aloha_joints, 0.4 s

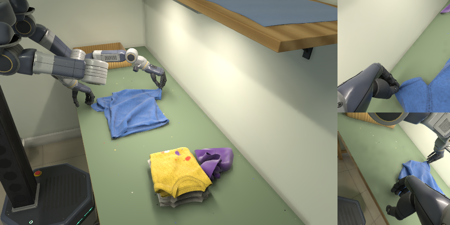R joints 6 75 -120 116 30 -73 98, 286 44 812, -10 -6 -99, 85 51 -12, 38, tips 15 20 124, 21 73 125, 4 74 125, -13 74 121, -28 75 110. L joints 5 48 -28 49 24 -41 -6, 724 88 828, 23 -7 -97, -92 32 -24, 0, tips 14 -40 125, 22 -46 124, 4 -50 127, -12 -47 122, -27 -49 109. Torso joints 568. Base. Camera 370 -1225 1563, 24 79 -56, 96 -28 1
[0.095, 0.831, -0.494, 0.847, 0.427, -0.719, -0.100, 0.00, 0.014, -0.040, 0.125, 0.022, -0.046, 0.124, 0.004, -0.050, 0.127, -0.012, -0.047, 0.122, -0.027, -0.049, 0.109, 0.107, 1.305, -2.096, 2.024, 0.521, -1.272, 1.710, 0.39, 0.015, 0.020, 0.124, 0.021, 0.073, 0.125, 0.004, 0.074, 0.125, -0.013, 0.074, 0.121, -0.028, 0.075, 0.110, 0.568, 0.000, 0.000, 0.000]

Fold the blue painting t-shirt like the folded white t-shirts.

[0.095, 0.831, -0.494, 0.845, 0.427, -0.717, -0.100, 0.00, 0.017, -0.058, 0.118, 0.020, -0.040, 0.121, 0.005, -0.042, 0.123, -0.012, -0.047, 0.122, -0.028, -0.050, 0.109, 0.214, 1.457, -2.122, 2.099, 0.526, -1.043, 1.515, 0.42, 0.015, 0.019, 0.124, 0.021, 0.074, 0.125, 0.004, 0.074, 0.125, -0.013, 0.074, 0.121, -0.028, 0.076, 0.109, 0.568, 0.000, 0.000, 0.000]
